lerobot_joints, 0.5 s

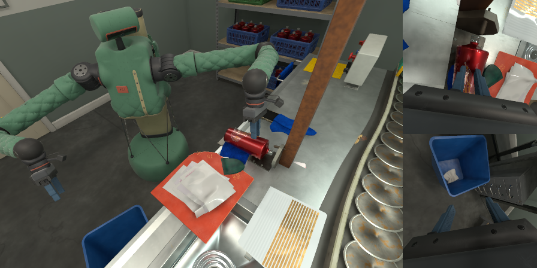R joints 61 59 -55 124 -114 77 -59, 729 -235 740, 48 26 -84, 74 39 54, 70. L joints -27 96 42 114 -90 86 75, 654 586 882, 32 4 -95, 70 -68 21, 20. Torso joints 366. Camera 1176 352 1441, -71 3 -71, 10 99 -6
{"right_j1.pos": 61.1, "right_j2.pos": 58.5, "right_j3.pos": -55.1, "right_j4.pos": 124.0, "right_j5.pos": -114.3, "right_j6.pos": 77.3, "right_j7.pos": -58.7, "right_grip.pos": 64, "left_j1.pos": -27.1, "left_j2.pos": 96.4, "left_j3.pos": 42.3, "left_j4.pos": 113.7, "left_j5.pos": -90.0, "left_j6.pos": 85.6, "left_j7.pos": 75.3, "left_grip.pos": 18, "t1.pos": 366.2}

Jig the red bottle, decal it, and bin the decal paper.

{"right_j1.pos": 61.1, "right_j2.pos": 58.5, "right_j3.pos": -55.1, "right_j4.pos": 124.0, "right_j5.pos": -114.3, "right_j6.pos": 77.3, "right_j7.pos": -58.7, "right_grip.pos": 64, "left_j1.pos": -26.4, "left_j2.pos": 94.2, "left_j3.pos": 42.6, "left_j4.pos": 114.4, "left_j5.pos": -90.3, "left_j6.pos": 84.1, "left_j7.pos": 75.2, "left_grip.pos": 23, "t1.pos": 366.2}
